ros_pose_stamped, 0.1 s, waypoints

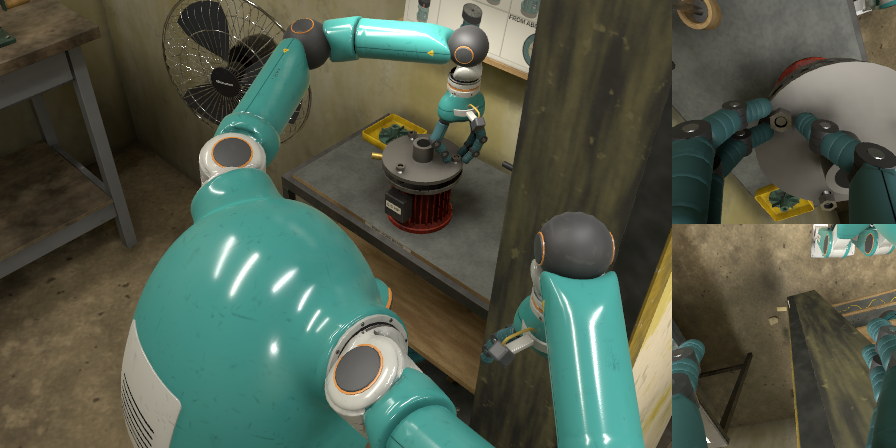R 182 -344 301, 0 0 -100, 0 100 0, 126, tips 0 -75 146, 12 74 147, -12 74 147. L 519 207 178, -1 1 -100, -95 30 1, 17, tips 0 18 145, 12 -18 147, -12 -16 147. Base. Camera -272 -660 1024, 38 64 -66, 85 -53 -3
right_pose: {position: {x: 0.1820, y: -0.3440, z: 0.3010}, orientation: {x: 0.000, y: 1.000, z: 0.000, w: 0.000}}
right_gripper: {position: 0.1261}
right_thumb: {thumb_x: 0.0000, thumb_y: -0.0749, thumb_z: 0.1456}
right_index: {index_x: 0.0115, index_y: 0.0736, index_z: 0.1467}
right_middle: {middle_x: -0.0115, middle_y: 0.0736, middle_z: 0.1467}
left_pose: {position: {x: 0.5187, y: 0.2067, z: 0.1778}, orientation: {x: 0.592, y: -0.806, z: -0.006, w: 0.002}}
left_gripper: {position: 0.0175}
left_thumb: {thumb_x: 0.0000, thumb_y: 0.0177, thumb_z: 0.1454}
left_index: {index_x: 0.0115, index_y: -0.0179, index_z: 0.1465}
left_middle: {middle_x: -0.0115, middle_y: -0.0159, middle_z: 0.1472}
base: {forward: 0.0000, left: 0.0000, turn_left: 0.000}

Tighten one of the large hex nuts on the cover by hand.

right_pose: {position: {x: 0.1823, y: -0.3439, z: 0.3009}, orientation: {x: 0.000, y: 1.000, z: 0.000, w: 0.001}}
left_pose: {position: {x: 0.5184, y: 0.2058, z: 0.1780}, orientation: {x: 0.599, y: -0.801, z: -0.006, w: 0.001}}
left_gripper: {position: 0.0206}
left_thumb: {thumb_x: 0.0000, thumb_y: 0.0185, thumb_z: 0.1454}
left_index: {index_x: 0.0115, index_y: -0.0186, index_z: 0.1465}
left_middle: {middle_x: -0.0115, middle_y: -0.0207, middle_z: 0.1461}
base: {forward: -0.0001, left: 0.0009, turn_left: 0.001}
